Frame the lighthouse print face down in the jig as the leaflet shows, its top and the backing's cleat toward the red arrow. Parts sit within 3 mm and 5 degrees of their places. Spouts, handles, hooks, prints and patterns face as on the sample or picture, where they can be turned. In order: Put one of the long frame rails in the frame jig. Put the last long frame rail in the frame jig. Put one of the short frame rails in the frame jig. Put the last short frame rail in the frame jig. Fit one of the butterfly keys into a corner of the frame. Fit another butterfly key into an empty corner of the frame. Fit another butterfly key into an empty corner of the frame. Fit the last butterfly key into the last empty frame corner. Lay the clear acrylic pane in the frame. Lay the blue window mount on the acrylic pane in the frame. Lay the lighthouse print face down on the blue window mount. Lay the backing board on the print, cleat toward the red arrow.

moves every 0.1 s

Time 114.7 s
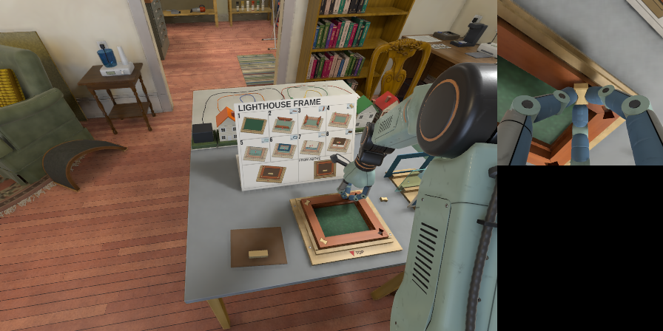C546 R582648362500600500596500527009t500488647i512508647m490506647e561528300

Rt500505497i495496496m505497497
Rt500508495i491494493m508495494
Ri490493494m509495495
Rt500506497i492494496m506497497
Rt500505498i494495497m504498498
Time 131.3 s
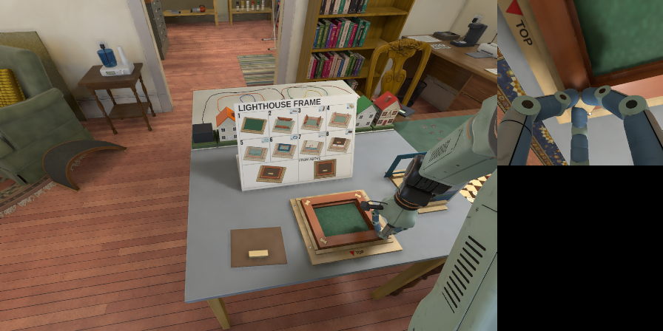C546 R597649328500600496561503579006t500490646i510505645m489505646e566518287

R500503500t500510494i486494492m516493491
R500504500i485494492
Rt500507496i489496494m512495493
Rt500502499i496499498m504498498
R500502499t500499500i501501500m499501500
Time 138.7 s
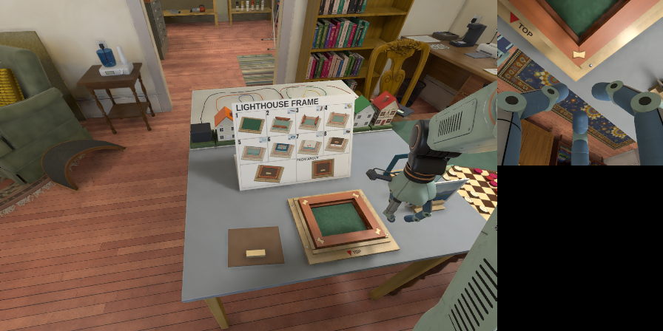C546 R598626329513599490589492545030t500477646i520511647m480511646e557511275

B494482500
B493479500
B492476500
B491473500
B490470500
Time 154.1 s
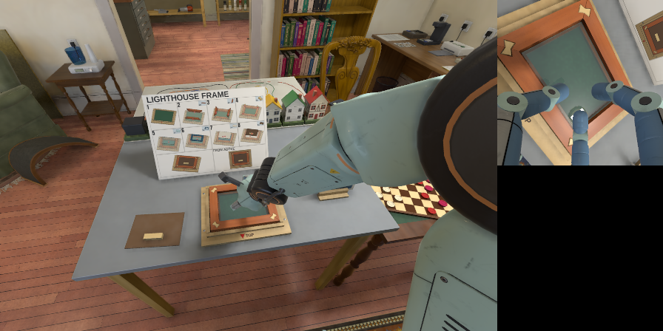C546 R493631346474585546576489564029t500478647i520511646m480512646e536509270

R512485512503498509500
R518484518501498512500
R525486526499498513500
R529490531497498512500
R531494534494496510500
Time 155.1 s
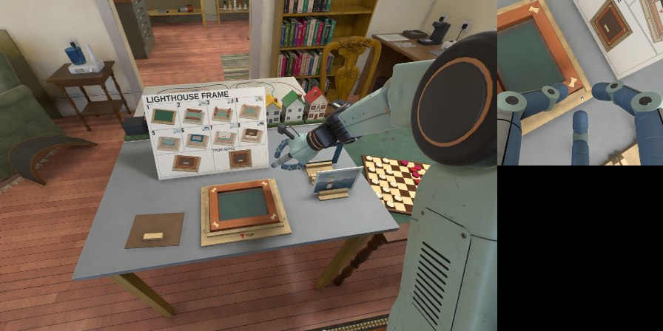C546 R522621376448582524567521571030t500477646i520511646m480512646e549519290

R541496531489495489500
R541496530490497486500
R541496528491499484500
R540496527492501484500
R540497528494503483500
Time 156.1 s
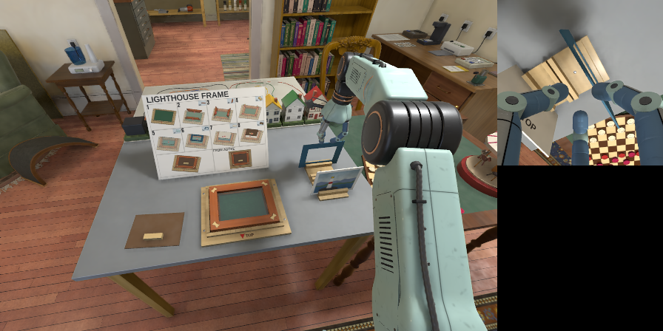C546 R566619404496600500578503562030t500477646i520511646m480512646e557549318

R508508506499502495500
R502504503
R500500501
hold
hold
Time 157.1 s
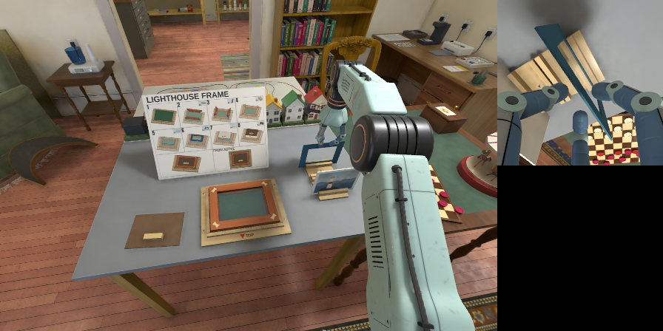C546 R567626407500600497577502563030t500477646i520511646m480512646e557557323

R500509500t500502500i498499500m501499500
R500508500t500503499i496498499m504497499
R500506500t500501500i498499500m501499500
Rt500503499i496498498m504497498
R500501500t500500501i501500501m499500501
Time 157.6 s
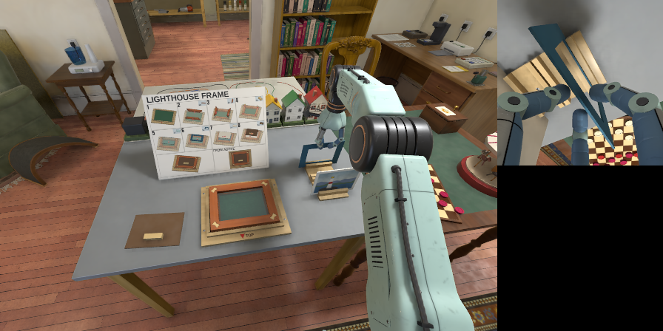C546 R567629407500600497577502563023t500480646i517510646m483510645e557558323

Rt500502501i498499501m502499501
Rt500503501i498499501m502499501
Rt500505500i496498500m504498500
Rt500506500i495497500m505498500
Rt500506500i496498500m504498500
Rt500505500i495498500m504498500
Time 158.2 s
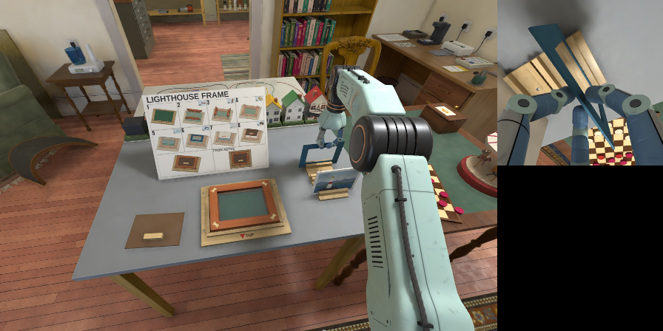C546 R567629407500600497577502563012t500486647i513507647m487508647e557558323

Rt500506500i495497500m504497500
Rt500506500i495497500m504497500
Rt500502500i499499500m504497500
Rt500499499m505497500
Rt500499499m505497500
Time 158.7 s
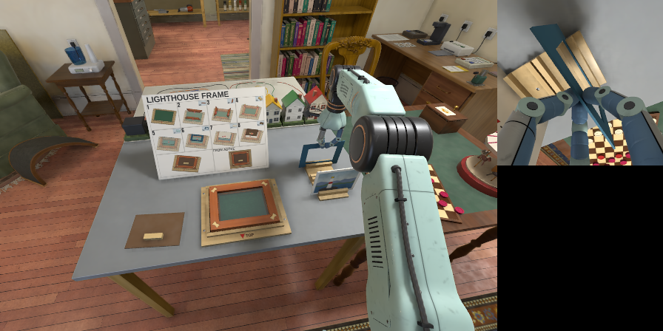C546 R567629407500600497577502563004t500491648i510506648m492504647e557558323

Rt500507497i492495496m505498497
Rt500512495i486492492m511495492
Rt500516493i480489488m516492488
Rt500514493
Rm515492489
Ri483488488
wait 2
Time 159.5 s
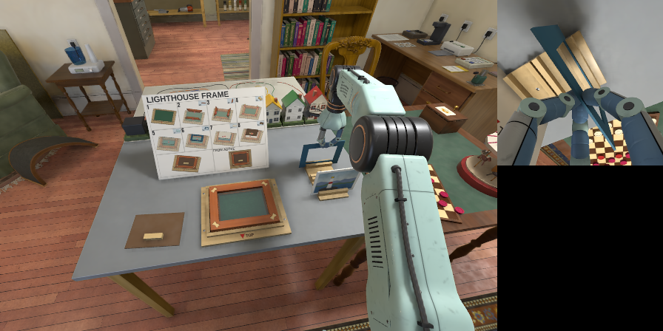C546 R567629407500600497577502563000t500494646i509506647m494503646e557558323

R500490500501500500500
R499480499503500500500
R494472495506500502500
R488470489508500504500
R476478479509500507500
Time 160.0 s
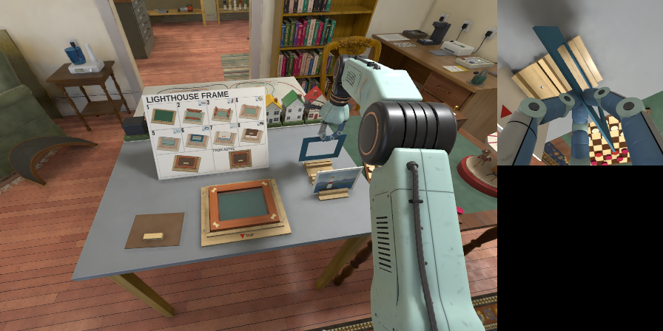C546 R564619405497600505577499563000t500494646i509506647m494503646e555545316

R464491471509500508500
R458498466509501508500
R457501465510502508500
R457503466510502508500
R457504466511502507500
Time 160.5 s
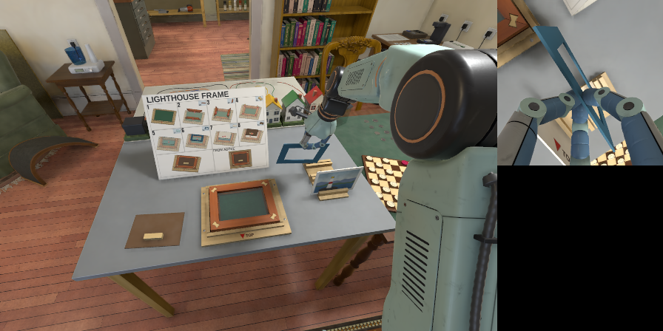C546 R542617389483596524579498561000t500494646i509506647m494503646e548521294

R457504465512502505500
R457503465512503504500
R456503465513502504500
R457504466513502503500
R457504466513502502500
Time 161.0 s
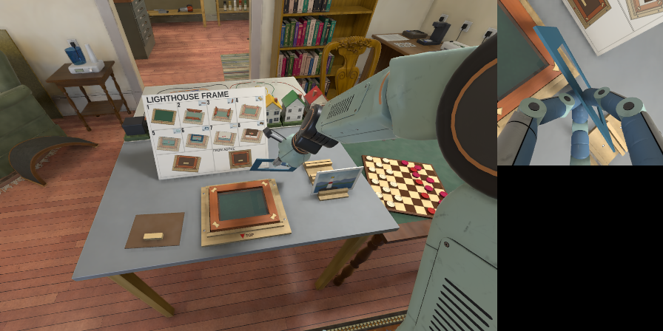C546 R519618371479586547582490556000t500494646i509506647m494503646e542510274

R456503466513501500500
R456504466513500499500
R455505466513499498500
R460509470512499496500
R466513475510499495500
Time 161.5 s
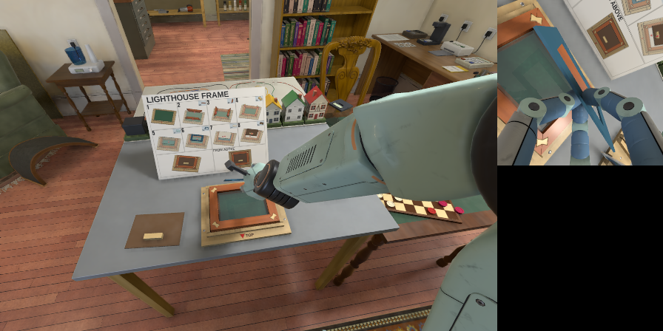C546 R497621353482572566582474551000t500494646i509506647m494503646e538507266

R478518485507500495500
R489519493504501495500
R497512498502501497500
hold
hold
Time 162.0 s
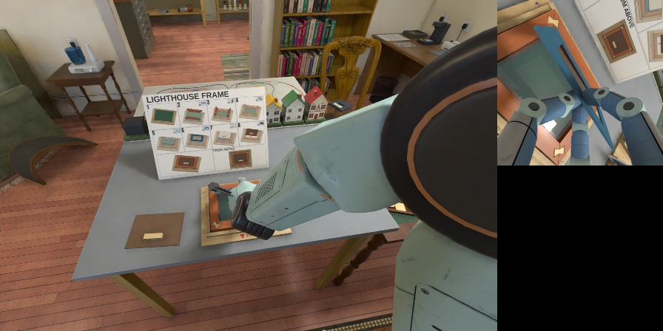C546 R491628348487568572580464548000t500494646i508506647m494503646e530510271

hold
R500503501500498497500
R499507501500497494500
R499510501
R499511501
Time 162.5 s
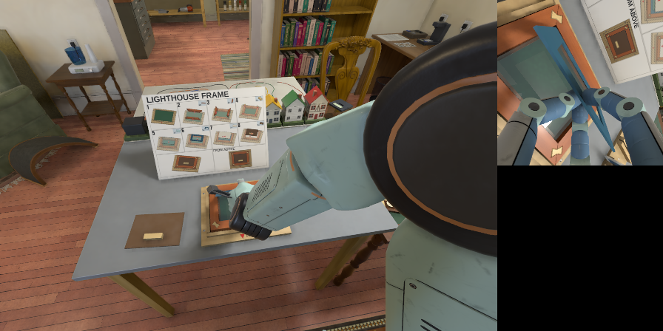C546 R491630349489569572577460550000t500494646i509506647m494503646e528512273

R499509502
R499505502
R499502502
R499501502
R501502503500500503500
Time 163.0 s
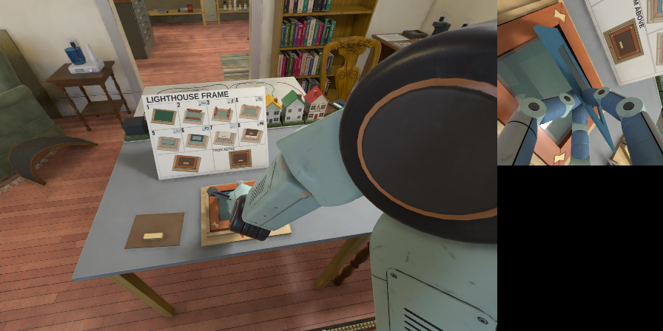C546 R490633350489569572577460550000t500494646i509506647m494503646e526513276

R504504503500500505500t500510495i487491492m511494493
R504504501499500504500t500503499i495497498m504498498
R502503500t500499500i501501500m499501500
Rt500497500i502502500m497502500
R500502500t500495500i503503500m496502500
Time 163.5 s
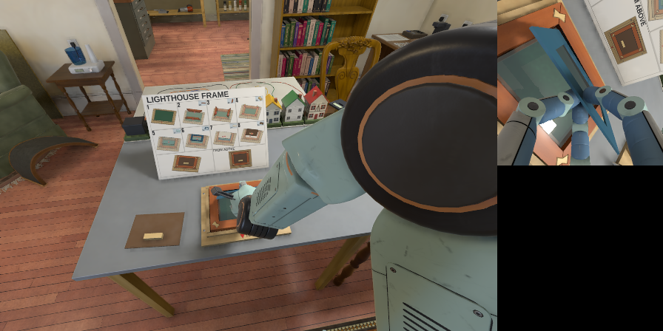C546 R491635350485569571579464551004t500492647i511507648m493504646e527514277

R500500497500501500500t500482499i513508498m486508500
R500499495500502500500t500478499i516509499m484509501
R501501494500503500500t500485499i511506499
R501506492500503500500t500494500i505502500
R501511490
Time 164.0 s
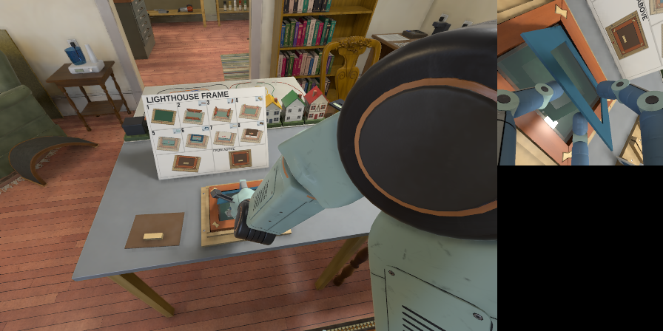C546 R492636347488569572580464548040t500471646i524515646m477513647e526514277

R501515490498500499500
R501517492494500499500
R501517493491500499500
R501516496488500498500
R502514498486500497500
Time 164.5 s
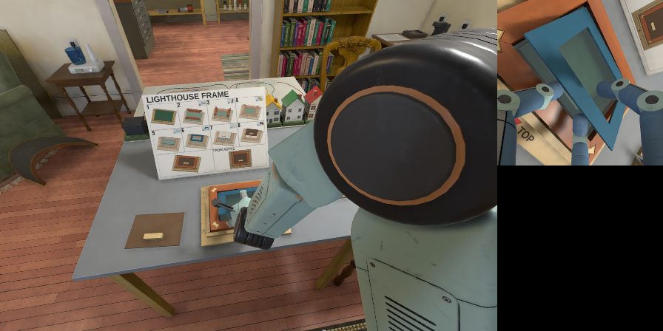C546 R492644343490577563580468552040t500471646i525514646m476514647e524516280

R502510499484500497500
R501506499484500497500
R500502498486500498500
R500502496488500499500
R500501497490500499500t500499501
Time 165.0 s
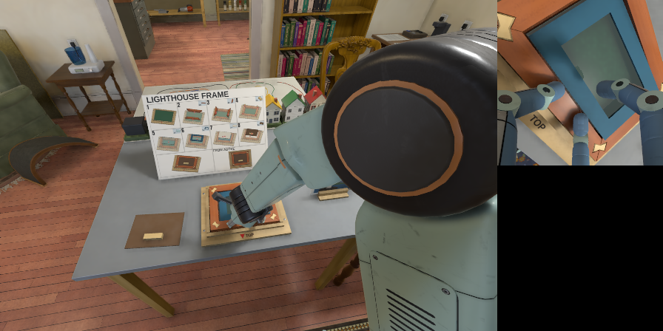C546 R493647342494590542579479558039t500473646i525514646m477514647e526516281

R500502498491500498500
R499502500493500499500t500499501
R499502505
R499501509m498499500
R499500510t500498501
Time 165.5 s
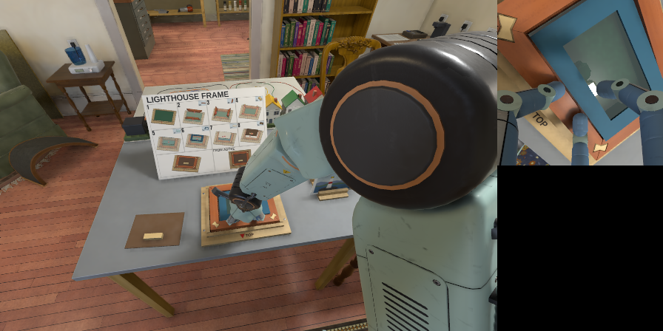C546 R492648342495595532579484560039t500473646i525514646m477514646e526517283

R499497508t500498501
R500491505t500498501
R500489503t500499500
R500493501t500501499
Rm501500500
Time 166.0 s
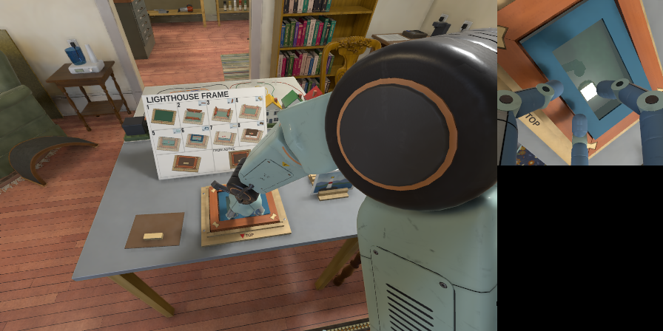C546 R492644345495595532579484560041t500471647i525514646m475514647e527516282

hold
hold
R515501512
R529502525
R536503531
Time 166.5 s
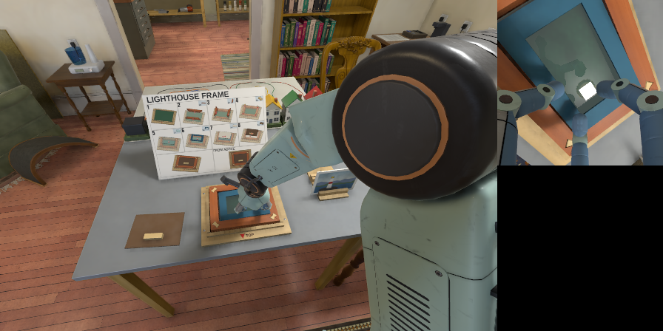C546 R500645352494595532579485560040t500472646i525514646m476514646e529517284

R534503530
R524505520
R513506511
R506506505
R501505502
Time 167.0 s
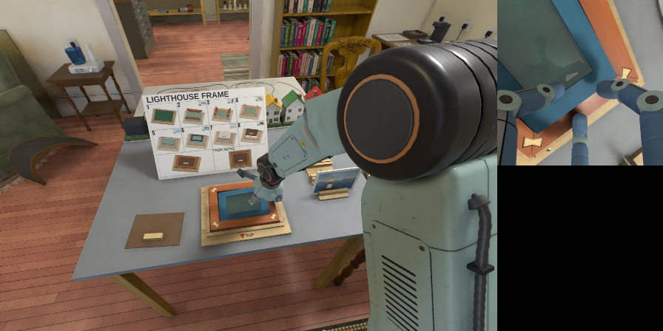C546 R509648360494595532579485560039t500472646i525514646m476514646e532520290

R497503500
R494502499
R493502499m498500500
R493501499m498499501
R494501499m497499501
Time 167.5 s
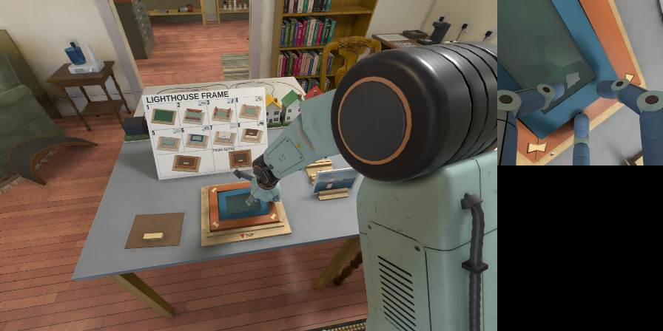C546 R506648360495595532579484560040t500472646i525514646m477516646e531520290

R495500499m497498501
R496499499
R497496499
R497491499m498498501
R497487499m501500500
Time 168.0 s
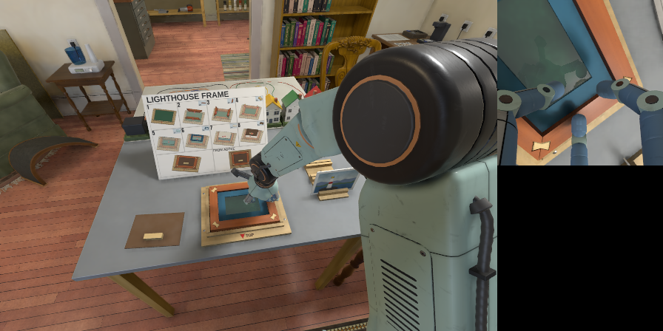C546 R505645359495595532579484560041t500472646i525514646m474513647e531519288

R498491500
hold
hold
hold
R500492499503499500500
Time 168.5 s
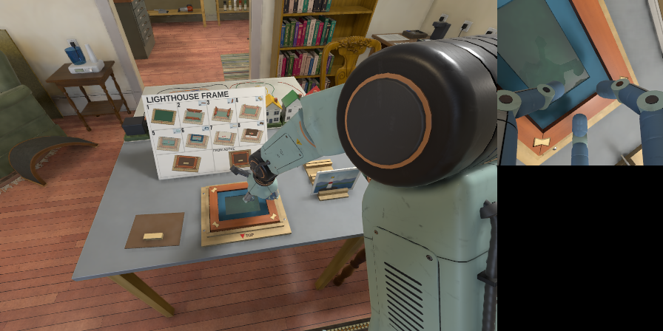C546 R504643359495595532579484560040t500472646i525514646m475514647e531518287

R501483498506498501500t500505500i496498500m505498500
R504476496510497503500
R511473494512496504500i496498500
R522475489512497505500t500502499i497498499m504498498
R531481485509499506500t500506498i493496497m508495496
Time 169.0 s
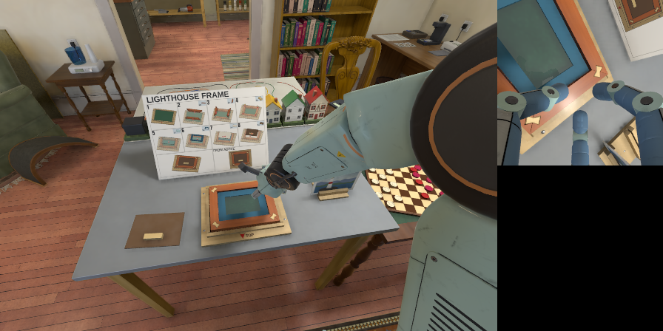C546 R511631356486586549577478560029t500478646i520512646m481511646e538511274

R526489486505500505500t500500501i499500500m499500500
R518495491502501504500t500499501m498501501
R513497494500501503500t500497501
R513497494499500503500m498501501e505497492
R514497495500500503500
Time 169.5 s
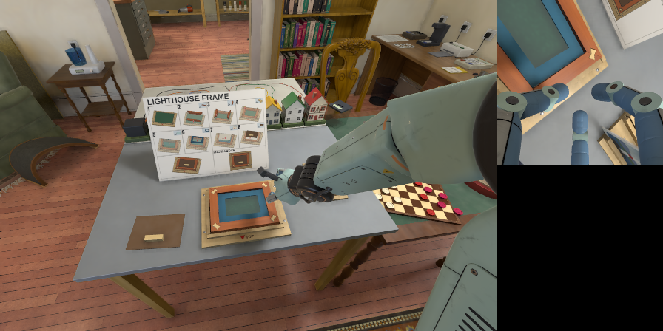C546 R520630351481584551579482559029t500477646i519512646m480511646e542506267

R518497490500501503500
R526489489500502505500
R536494491498503508500
R542494495496504508500
R544493499493503507500
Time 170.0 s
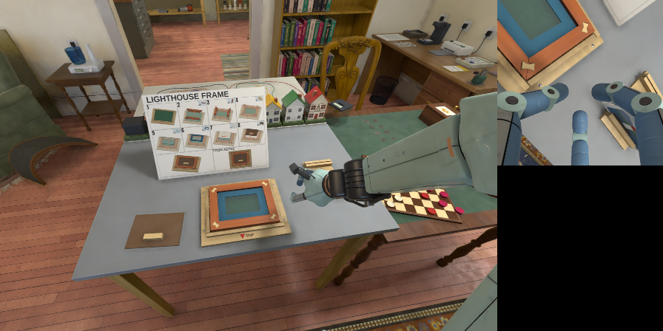C546 R537624347473582550583494555029t500477646i519512646m480511646e546505261

R543492507491502505500
R542492515490500503500
R539493521488497500500
R536493525487496497500
R534494528486495493500
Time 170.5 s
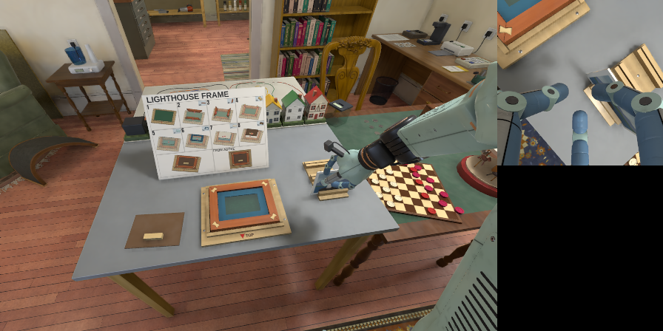C546 R558620357470590531581507558029t500477646i519512646m480511646e552509272

R530495528485495490500
R526495525486496487500
R523496523488498486500
R520499519490499486500
R515502516491499487500
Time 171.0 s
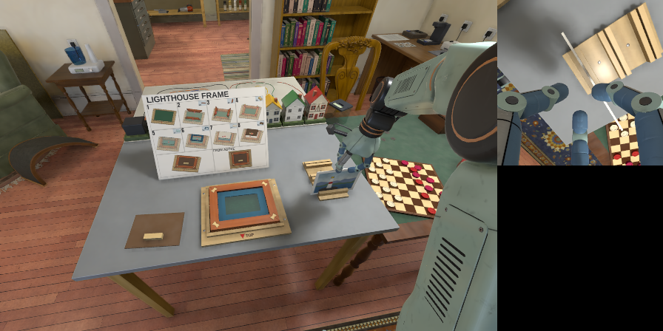C546 R571619369491599507579503561029t500477646i519512646m480511646e556517288

R510505511493500489500
R505507506494500492500
hold
hold
hold
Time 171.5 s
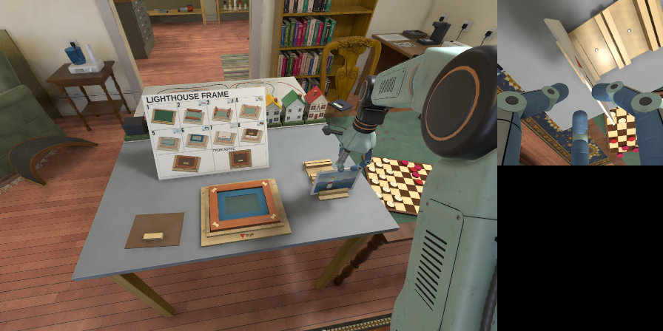C546 R573621371500600500579500561029t500477646i519512646m480511646e555521294

hold
R497508504498499500500
R496515507496498500500
R497515506496498500500
R499510502
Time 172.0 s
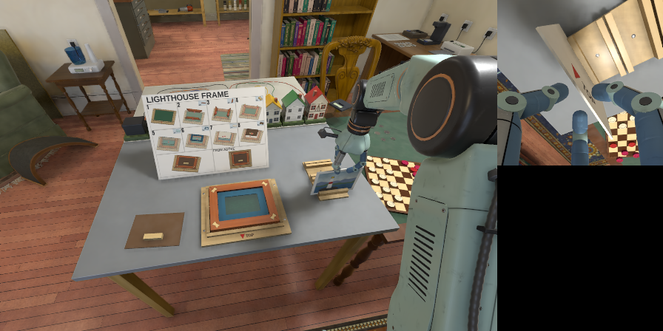C546 R572626373500600495578503563029t500477646i519512646m480511646e556525298

R500508500
R500508500i501500500
R500507500t500503499i496497499m505497498
R500505500t500502500i499499500m502499500
Rt500503499i496497498m505497498
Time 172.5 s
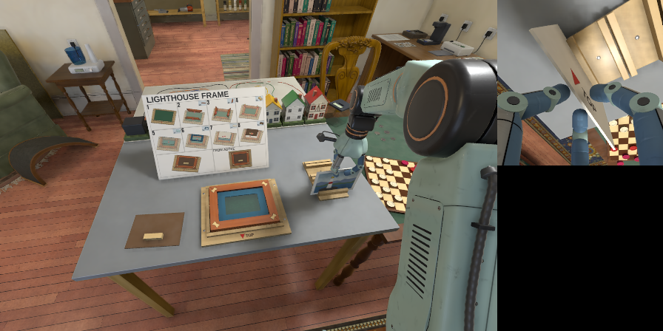C546 R572629373500600495578503563025t500479646i518510646m483510646e556526300

R500501500t500499501i501501501m499501501
Rt500503499i496498499m503498499
Rt500503500i499499501m502499501
Rt500504501i497498501
Rt500503501i498499501m502499501
Rt500504501i497498501m503498501
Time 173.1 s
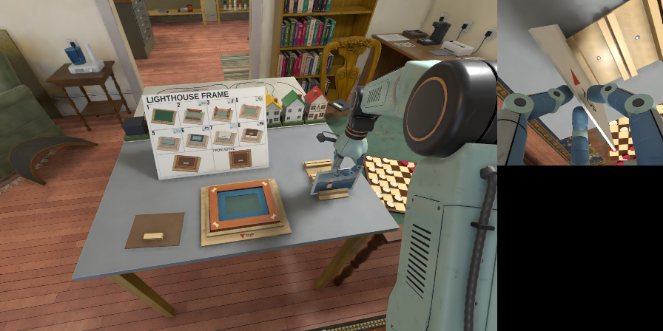C546 R572629373500600495578503563017t500484647i515508647m486508646e556526300

Rt500505500i496498500m504498500
Rt500505500i496497500m505497500
Rt500506500i495497500m505497500
Rt500505500i495497500m505497500
Rt500506500i495497500m505497500
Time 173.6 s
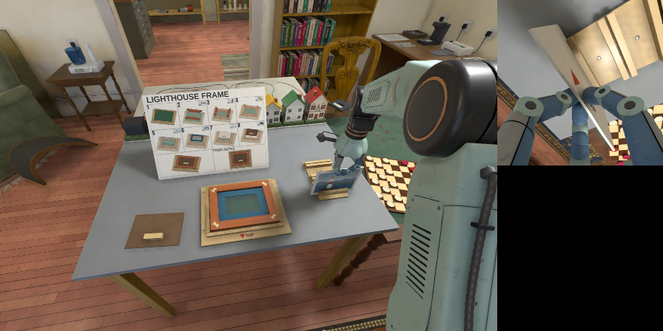C546 R572629373500600495578503563004t500491647i510506648m491504647e556526300

Rt500500499i499500499m506497499
Rt500505497i493496495m506497496
Rt500508495i487493492m510495493
Rt500512494i484491490m513493490
hold
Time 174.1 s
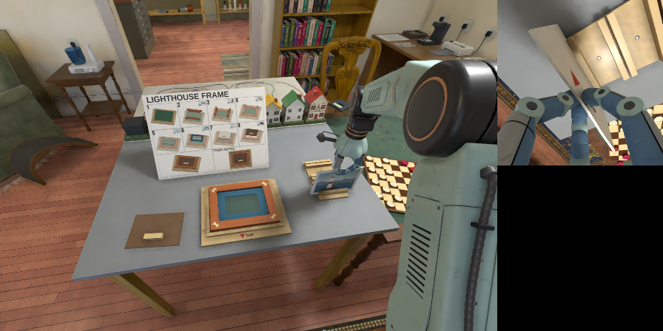C546 R572629373500600495578503563000t500493646i509505647m494503646e556526300

hold
R500491500502500500500m512494492
R499481499504500500500
R490476496508500501500
R479477492511501503500
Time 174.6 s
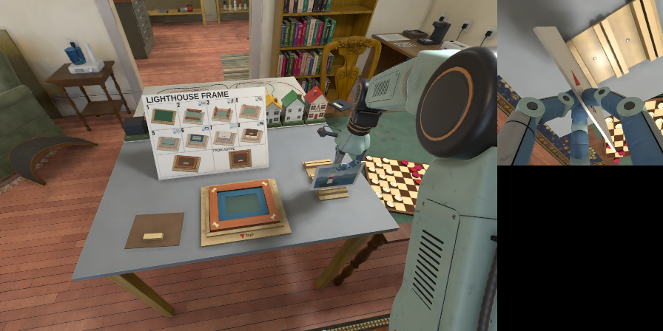C546 R569622372499600504578498563000t500493646i509506647m494503646e555522294

R465485488514501505500
R455494485515500507500
R450499484514500508500
R449501484514500507500
R450501485515501506500
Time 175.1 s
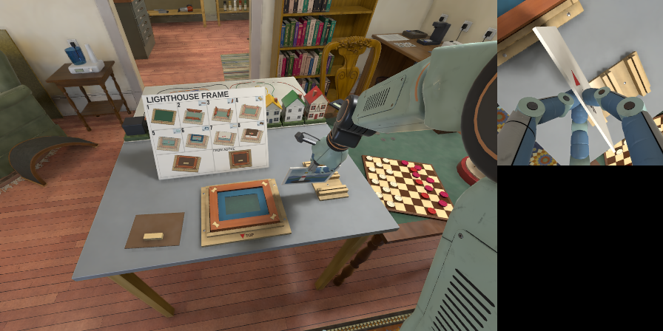C546 R544619365488595530579490561000t500493646i509506647m494503646e548511276

R448501484515501506500
R448501484514500505500
R448501484514500505500
R449501484513500504500
R447501484513500503500
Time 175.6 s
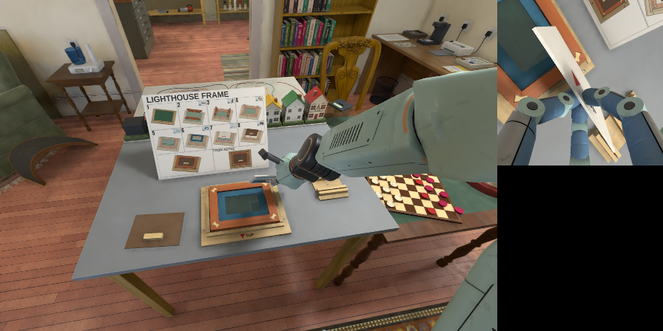C546 R517620356482582554581481556000t500493646i509506647m494503646e543506264

R447501485513499501500
R448502485512499500500
R450505486511500499500
R457509488509500497500
R473515493506501496500
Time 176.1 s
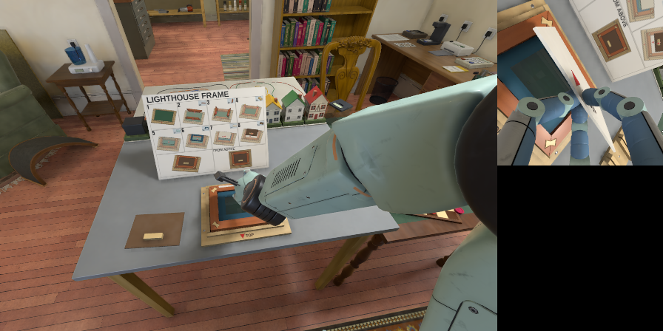C546 R493623349485571569580467551000t500493646i509506647m494503646e536508266

R487518497503502496500
R496512499501502498500
hold
hold
hold
